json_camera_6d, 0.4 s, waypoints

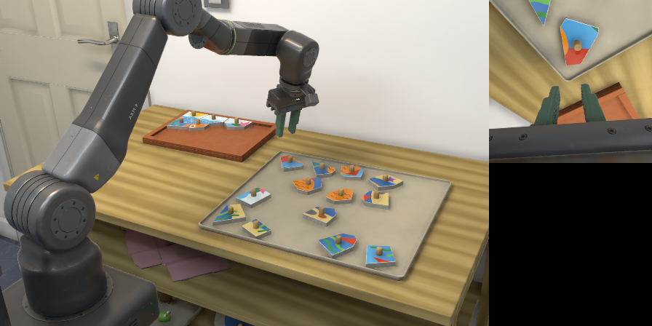R 105 -85 1532, -9 78 63, -86 26 -45, 28. Base. Camera 683, -5 -90 -44
{"arm": {"position": [0.105, -0.085, 1.532], "rotation": [0.508, 0.576, -0.640, -0.856, 0.259, -0.447], "gripper": 0.028}, "base": [0.000, 0.000, 0.000]}

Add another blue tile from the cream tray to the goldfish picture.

{"arm": {"position": [0.232, -0.046, 1.448], "rotation": [0.569, 0.389, -0.725, -0.822, 0.283, -0.494], "gripper": 0.028}, "base": [0.000, 0.000, 0.000]}
